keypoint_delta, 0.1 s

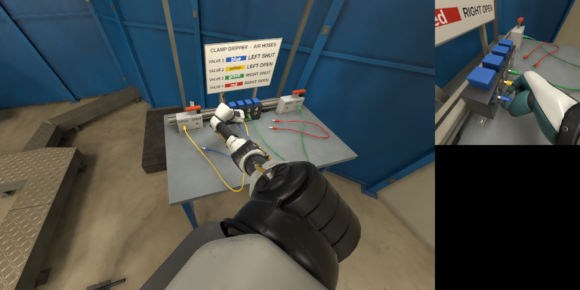R 105 619 750, -13 85 52, 97 0 24, 1, tips 16 36 124, 16 59 125, 7 45 63, -10 43 56, -22 42 51. Base. Head -48 49. Camera 687, 0 76 65, 100 0 0

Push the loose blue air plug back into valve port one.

R502500498504501501496500498t501518493i503482493m500500500r499500500l500499501 B500500500
